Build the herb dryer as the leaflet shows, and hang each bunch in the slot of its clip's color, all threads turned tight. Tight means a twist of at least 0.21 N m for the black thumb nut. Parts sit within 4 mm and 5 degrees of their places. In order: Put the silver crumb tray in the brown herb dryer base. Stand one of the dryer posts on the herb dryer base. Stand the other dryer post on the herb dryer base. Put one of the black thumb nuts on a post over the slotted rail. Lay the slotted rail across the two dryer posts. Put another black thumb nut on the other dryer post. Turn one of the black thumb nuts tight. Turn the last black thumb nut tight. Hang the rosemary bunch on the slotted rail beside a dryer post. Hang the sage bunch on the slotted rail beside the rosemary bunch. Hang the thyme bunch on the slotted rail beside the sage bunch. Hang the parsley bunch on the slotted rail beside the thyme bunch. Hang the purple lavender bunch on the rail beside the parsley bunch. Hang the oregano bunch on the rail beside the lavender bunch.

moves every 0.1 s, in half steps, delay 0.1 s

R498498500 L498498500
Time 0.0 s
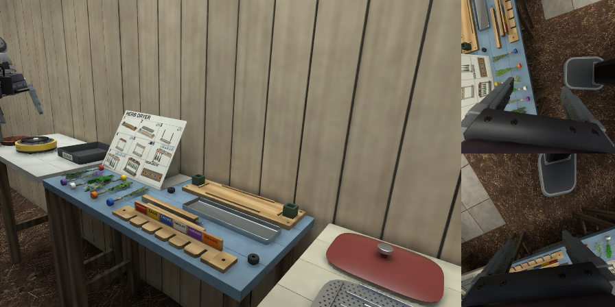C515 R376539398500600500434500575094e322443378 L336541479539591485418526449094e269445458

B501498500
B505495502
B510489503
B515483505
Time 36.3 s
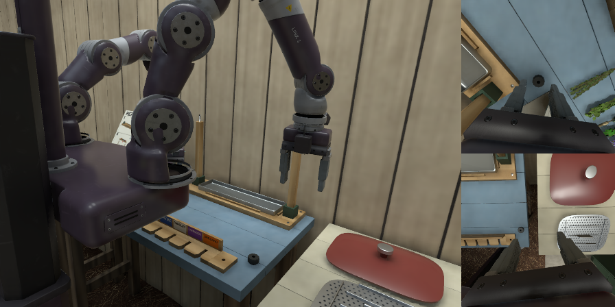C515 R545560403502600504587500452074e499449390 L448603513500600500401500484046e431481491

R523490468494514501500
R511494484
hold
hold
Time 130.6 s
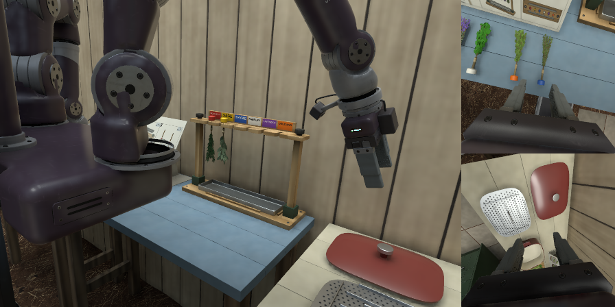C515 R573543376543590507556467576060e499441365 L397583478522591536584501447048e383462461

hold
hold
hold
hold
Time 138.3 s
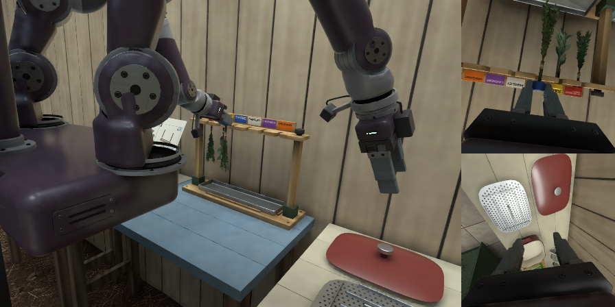C515 R575543372543590507556468576060e502441360 L499538492553542573419499559025e436454433

hold
L498498500
hold
L501498504
L506496511
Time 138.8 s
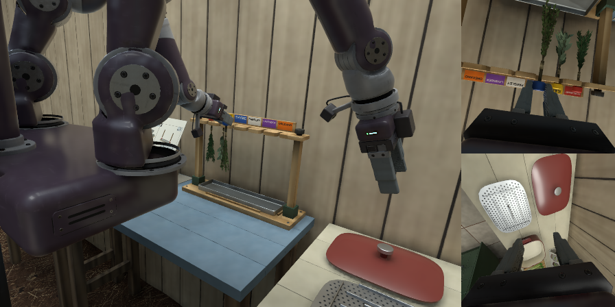C515 R575543372543590507556468576060e502441360 L499538492553542573419499559025e436454433

L514496521
L523498529
L524498533
L520498533
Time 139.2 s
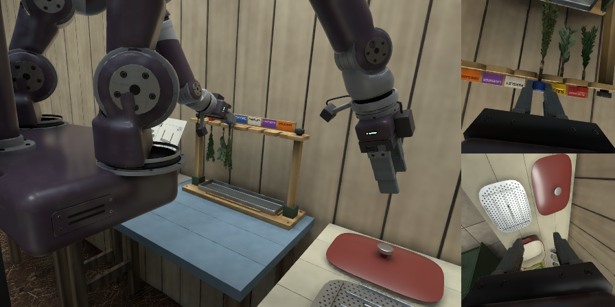C515 R575543372543590507556468576060e502441360 L503537496553542573419499559025e438456435

L515498526
L512498521
L507500514
L501504506
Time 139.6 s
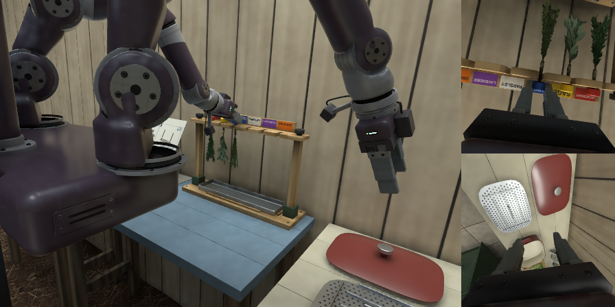C515 R575543372543590507556468576060e502441360 L508537503553542573419499559025e440458438

L499502504500500500515
L498500502
hold
hold
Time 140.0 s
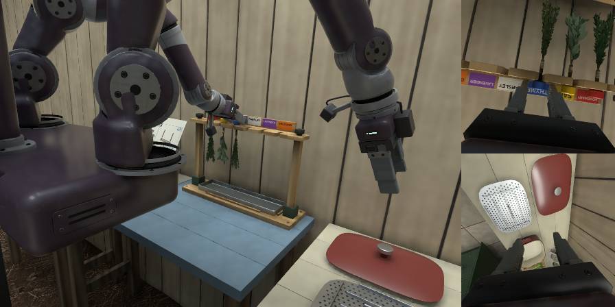C515 R575543372543590507556468576060e502441360 L508538504553543573419499559040e440459439

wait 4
L496498499
L494498499
hold
hold
hold
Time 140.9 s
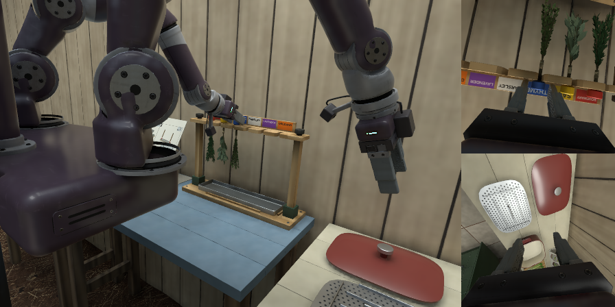C515 R575543372543590507556468576060e502441360 L508538504553543573419499559040e440459439

L490494488
L481492476
L466490466
L452492468501502504500
L433502478506506511500
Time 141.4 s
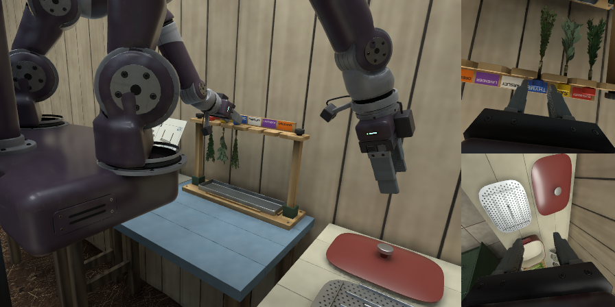C515 R575543372543590507556468576060e502441360 L504537499553542573419499559040e438456436

L418512493508510520500
L399526506512516533500
L383536513515522544500
L374540517518528551500
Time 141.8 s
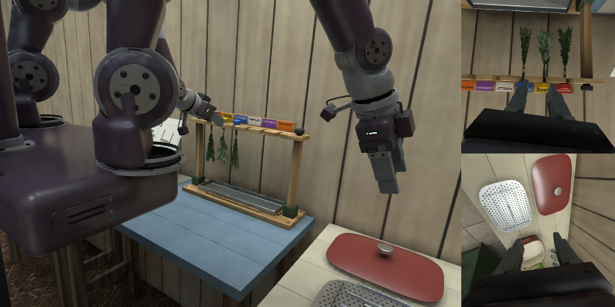C515 R575543372543590507556468576060e502441360 L487540497552546572426483565040e430452437

L372542517521534555508
L372542515520538559500
L377542513522540560500
L381544512522544560500
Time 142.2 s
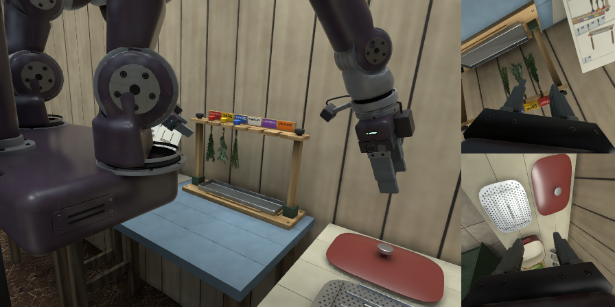C515 R575543372543590507556468576060e502441360 L461549501549555567458448574048e418451444

L383542511520546561500
L386540509520548559500
L389540506519550557500
L389542504517552557500
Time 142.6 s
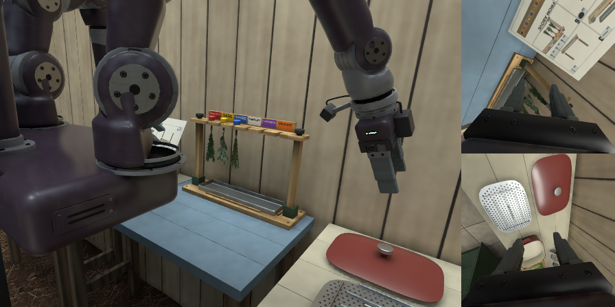C515 R575543372543590507556468576060e502441360 L437558504545565561511428569048e405453452

L389540504517554555500
L389540502518556553500
L389540502516556552500
L387544501514558552500
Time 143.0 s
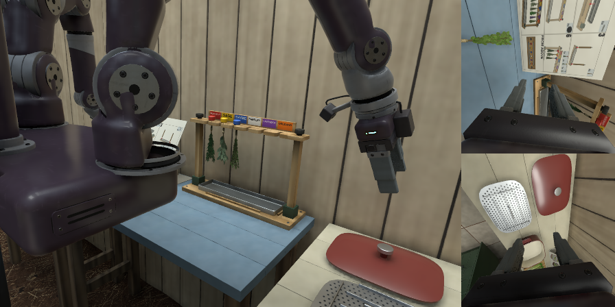C515 R575543372543590507556468576060e502441360 L413567505540574553563435543048e390457457

L386544499514560550500
L382546498513562548500
L378548495511562545500
L375552495510560543500
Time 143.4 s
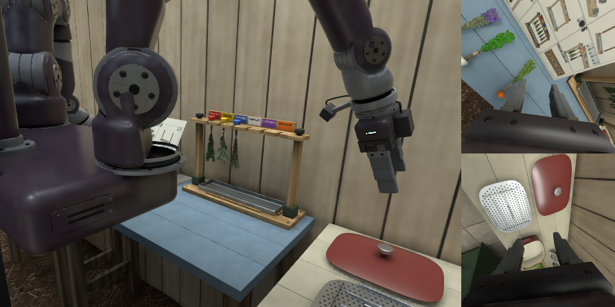C515 R575543372543590507556468576060e502441360 L389577505534583545592461501048e375463460

L377556493508558538500
L383558494507552534500
L393558494505544527500
L415554497504534521500
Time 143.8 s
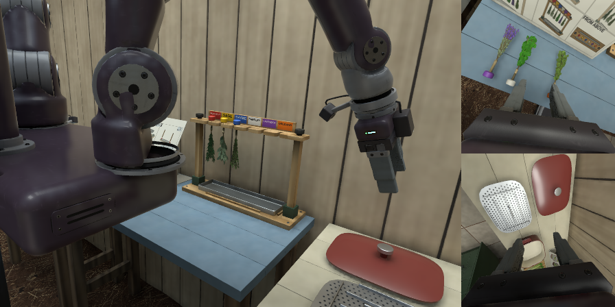C515 R575543372543590507556468576060e502441360 L363589505528588537590489458048e359473463

L439548500503524515500
L465542503502514511500
L483532505501506506500
L493518503
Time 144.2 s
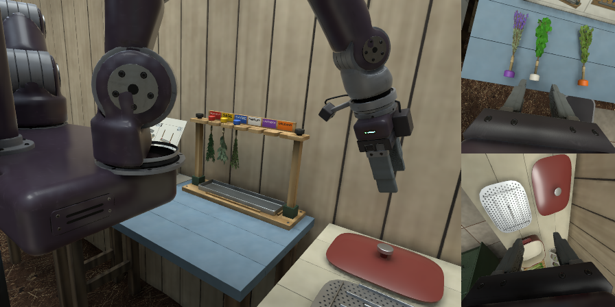C515 R575543372543590507556468576060e502441360 L350600505526591534581499441048e351483464

hold
hold
hold
hold
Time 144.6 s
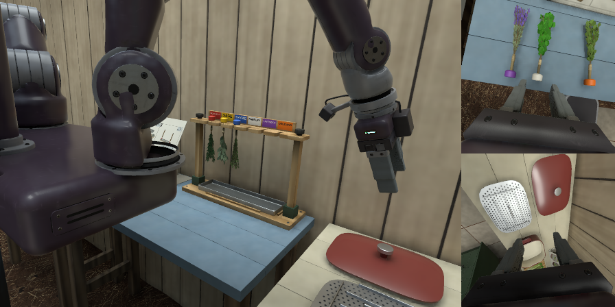C515 R575543372543590507556468576060e502441360 L349602506525591534581500441048e350486465

hold
L502498498
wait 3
L500510502
L501522506502502500500
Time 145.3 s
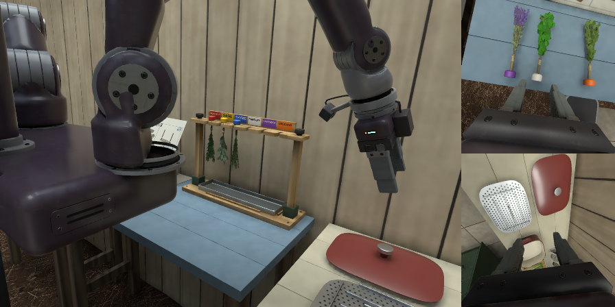C515 R575543372543590507556468576060e502441360 L349602506525591534581500441048e350485465

L504532511
L507538514
L510534512
L509526508
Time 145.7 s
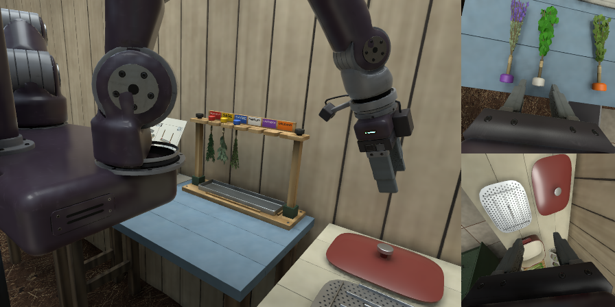C515 R575543372543590507556468576060e502441360 L350610508525591534580500440048e350492467

L504512503
L502502500
L500498500
L500498500500500500471
hold
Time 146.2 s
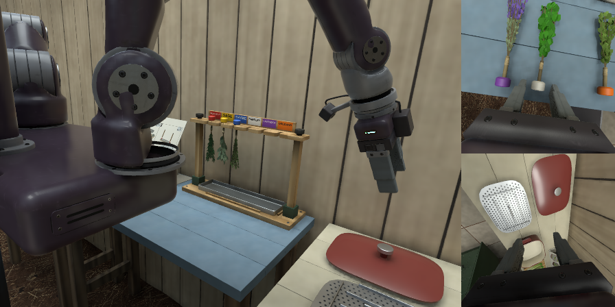C515 R575543372543590507556468576060e502441360 L351613509525591534580500440048e351496468

L500498498
hold
hold
L500498498500500500493
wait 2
L500482498
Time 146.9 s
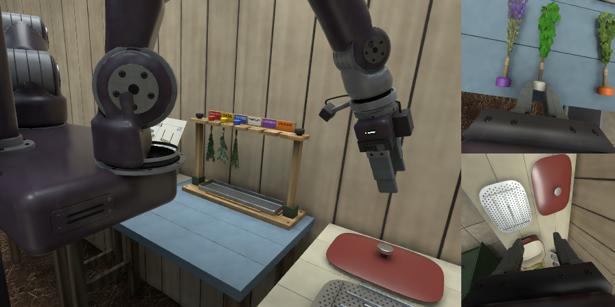C515 R575543372543590507556468576060e502441360 L351613509525591534580500440025e351496468

L500464498
L505444497500498498500
L513428495501496496500
L537418487500486492500
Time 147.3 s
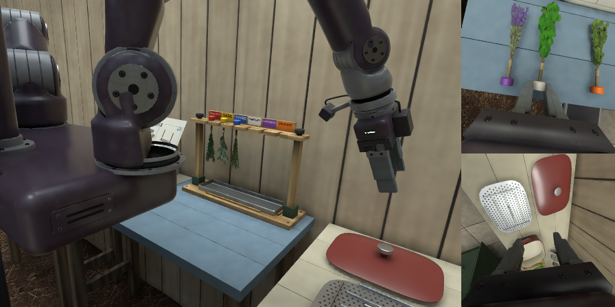C515 R575543372543590507556468576060e502441360 L351606509525591534581500441025e352489467

L561418480497476485500
L587428473494464478500
L607438467493456474500
L618448463492448468500
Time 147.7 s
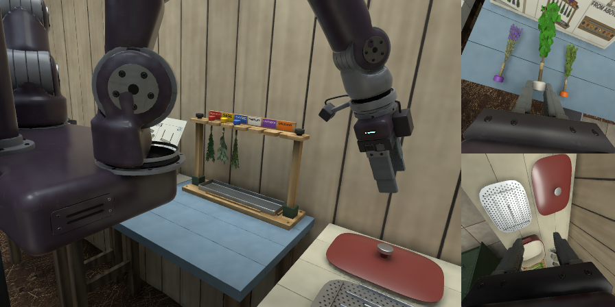C515 R575543372543590507556468576060e502441360 L363589506527589538589491456025e360473463

L624456462492444462500
Re500502500 L624462462490442457500e567468483
L622464464491440455500e568476485
Re500502500 L619464465489440453500e572478488
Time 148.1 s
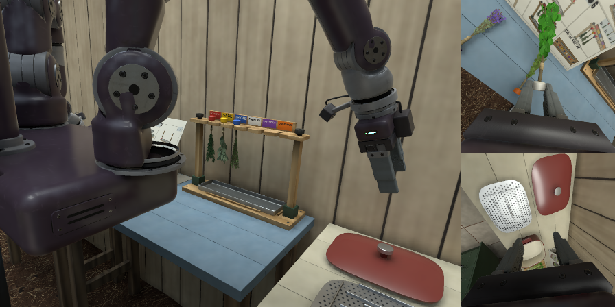C515 R575543372543590507556468576060e502441360 L389579498532584544594466497025e376464457

L617466467488440451500
L615466468486442448500
L612466470487444446500
L610466472485444446500
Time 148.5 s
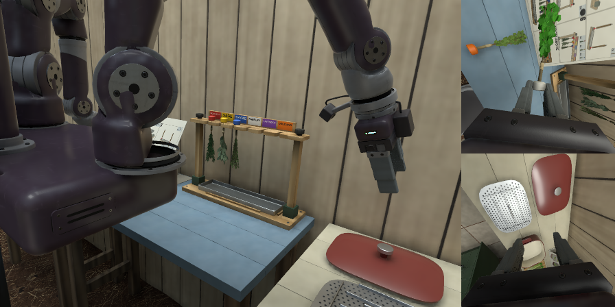C515 R575543372543590507556468576060e502441360 L415572490538576553568438540025e392459453

L610464472483446443500
L612462474483448441500
L612460474482450441500
L613458476482454441500
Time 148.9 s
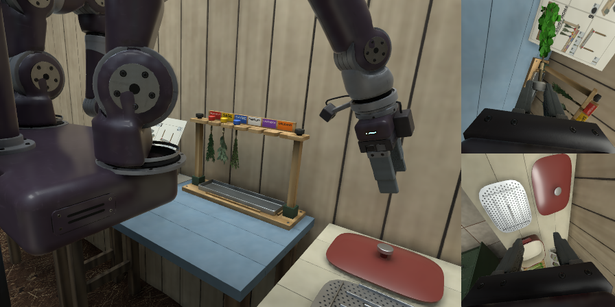C515 R575543372543590507556468576060e502441360 L439564484543566561517428567025e412457445

L617456479480454439500
L619454479480456439500
L621450480480460439500
L624448485480464441500
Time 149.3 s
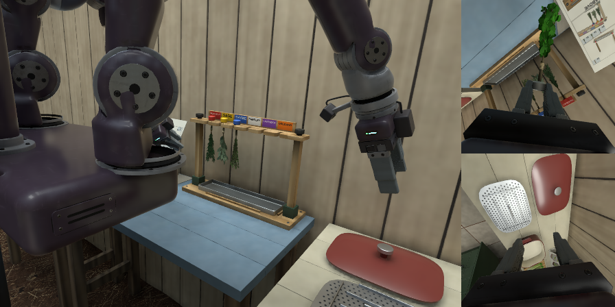C515 R575543372543590507556468576060e502441360 L464555479548556568462444573025e425455432

L622446491479468443500
L620446500482474449500
L615448507485478456500
L598458518487484465500
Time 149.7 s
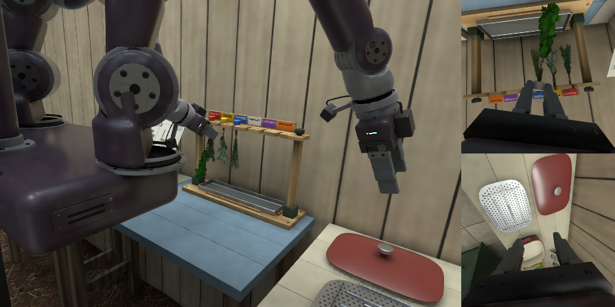C515 R575543372543590507556468576060e502441360 L491544477551546572428478565025e433455425

L576468526491490474500
L551480529495494485500
L529488526
L511494517
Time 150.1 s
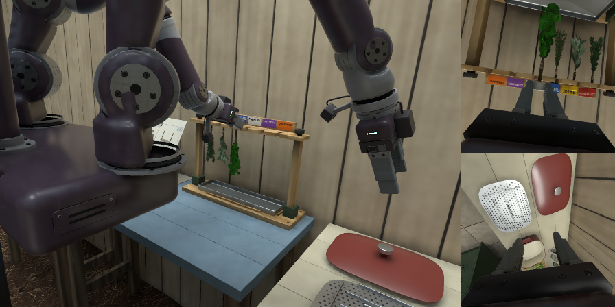C515 R575543372543590507556468576060e502441360 L509538481553542574419498559025e439457425

hold
hold
hold
L498498500
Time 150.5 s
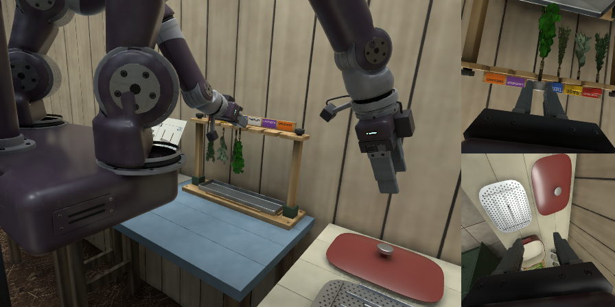C515 R575543372543590507556468576060e502441360 L511537483553542574419498559025e440458426

L501498504
L508498512498500500500
L516498522
L522498531498500500500
L524500533
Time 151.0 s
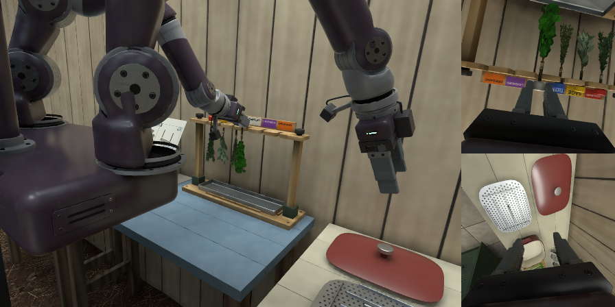C515 R575543372543590507556468576060e502441360 L513537486553542574419499559025e441459428

L520500531
L517498528
L512496521
L507498514
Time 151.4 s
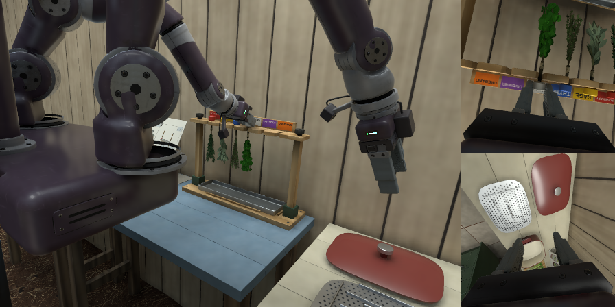C515 R575543372543590507556468576060e502441360 L518538493553543573419499559025e444462432

L501502506
L500504502500500500515
hold
hold
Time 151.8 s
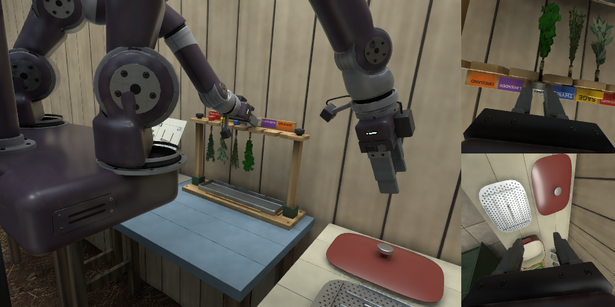C515 R575543372543590507556468576060e502441360 L520538495553543573419499559039e445463433

L496498499
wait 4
L494498501
hold
hold
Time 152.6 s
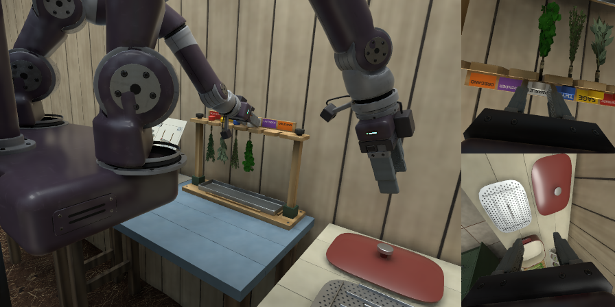C515 R575543372543590507556468576060e502441360 L520538495553543573419499559040e445463433

L496498499
hold
L495496497
L488494487
L479492475
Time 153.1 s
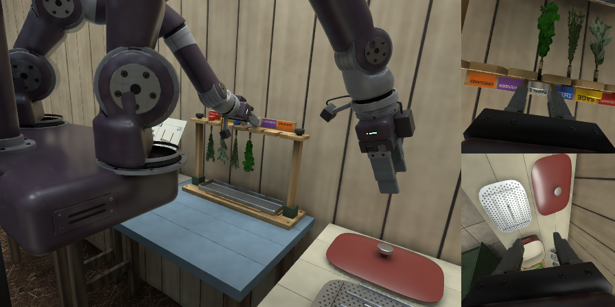C515 R575543372543590507556468576060e502441360 L519538495553543573419499559040e445463433

L463490470500502500500
L449492471502502502500
L432502482504504509500
L419512498507508518500
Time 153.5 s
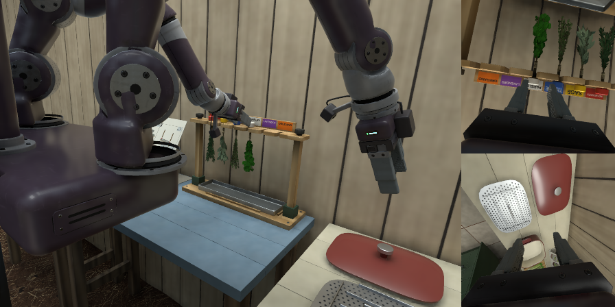C515 R575543372543590507556468576060e502441360 L511537489553543573420497560040e440459430

L399520514510514529500
L383528523513520537500
L374532525516524542500
L370536526519526547508
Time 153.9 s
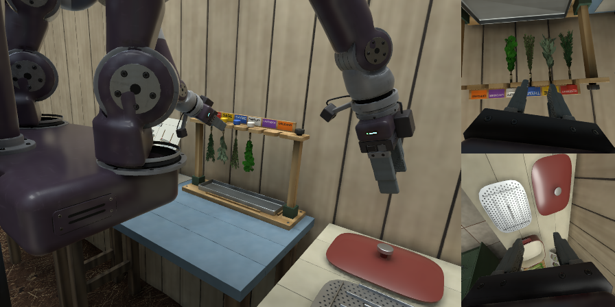C515 R575543372543590507556468576060e502441360 L489542492552548570431475568040e431454432

L370538526520530551500
L372538527519534555500e440498533
L370538524519538557500
L368538524521542557500
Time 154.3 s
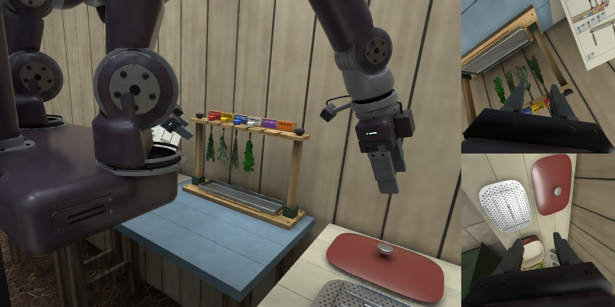C515 R575543372543590507556468576060e502442360 L462550498549557566465443575048e419453439

L369540522521544557500
L371542520519546557500
L374540519519550557500
L374538519519552557500
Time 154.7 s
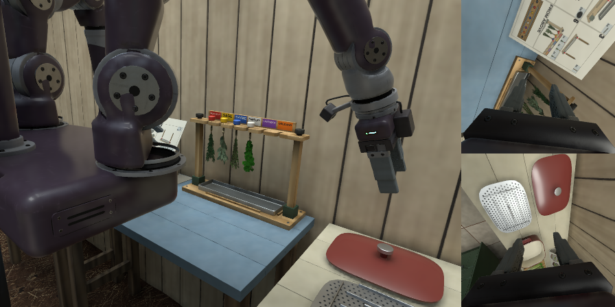C515 R575543372543590507556468576060e502442360 L434559504545567559518428567048e404454448

L372540517517552555500
L372540515517554555500
L371542512516556552500
L371542512514558550500
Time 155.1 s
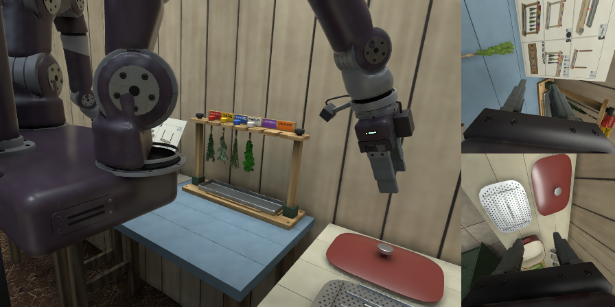C515 R575543372543590507556468576060e502442360 L408567508539576552568438539048e389457454

L369542512515558548500
L369544510513558546500
L370546508510556543500
L370546506508556540500
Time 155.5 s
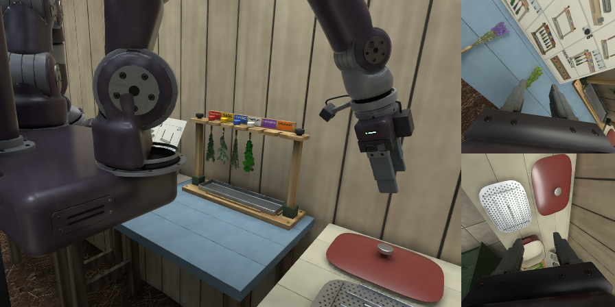C515 R575543372543590507556468576060e502442360 L380577510534583544593464497048e373464459

L370548506509552537500
L372550506508548532500
L381552504505544527500
L391552504503538523500
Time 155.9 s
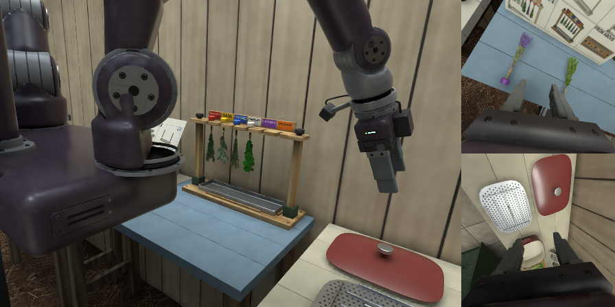C515 R575543372543590507556468576060e502442360 L353588512529588537590488459048e357474463

L413550505504528519500
L438546506503518515500
L462538506502510509500
L478532506501506506500
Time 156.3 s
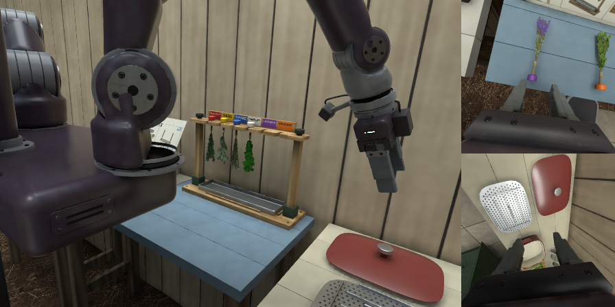C515 R575543372543590507556468576060e502442360 L337599514526591534582498442048e347487465

L491518504
hold
hold
hold
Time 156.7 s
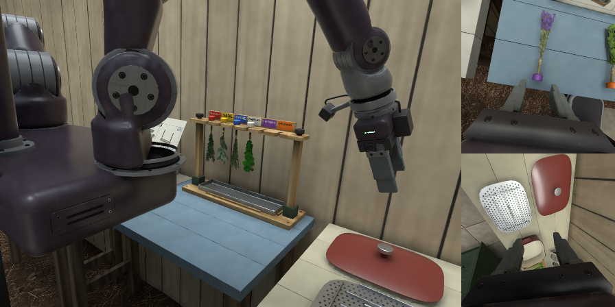C515 R575543372543590507556468576060e502442360 L335602515525591533581500441048e345492466

hold
hold
L502498498
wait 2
L500498498
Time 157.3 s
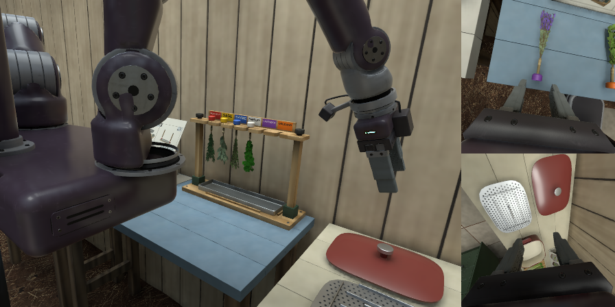C515 R575543372543590507556468576060e502442360 L336602515525591533581500441048e345491466

hold
L500500498
L500510502502500500500
L501522506
L504532511
L507536514
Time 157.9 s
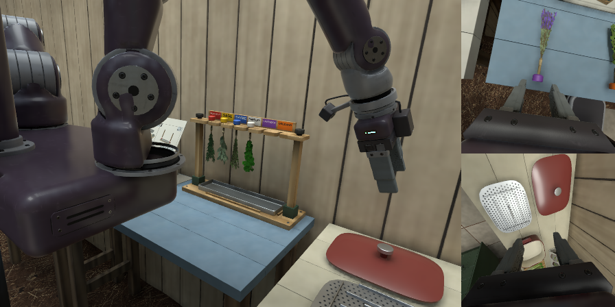C515 R575543372543590507556468576060e502442360 L336605515525591534581500441048e345494466

L510534512
L509526508
L505512503
hold
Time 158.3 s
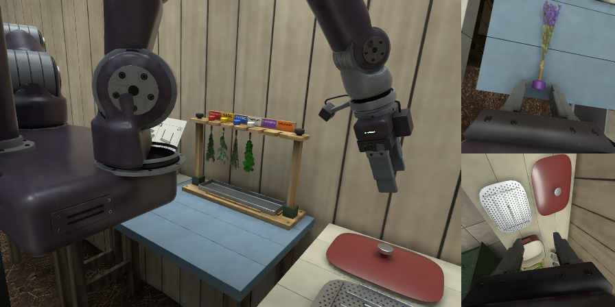C515 R575543372543590507556468576060e502442360 L337612518525591534581500441048e346501469

hold
L500498498502500500471
hold
L500498498
